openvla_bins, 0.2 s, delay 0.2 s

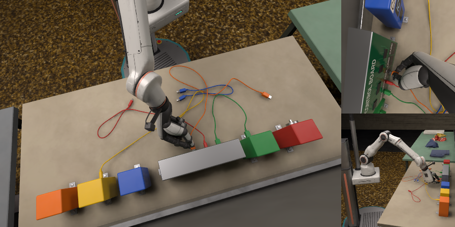R 87 100 628, 87 40 27, -45 46 77, 0, tips 38 77 168, 32 104 183, 9 62 106, -14 57 94, -30 56 84. Base. Camera 1510, -4 -33 -94

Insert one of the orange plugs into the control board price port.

127 129 128 130 134 126 0 128 128 128 128 128 128 128 128 128 128 128 128 128 128 128 128 128 128
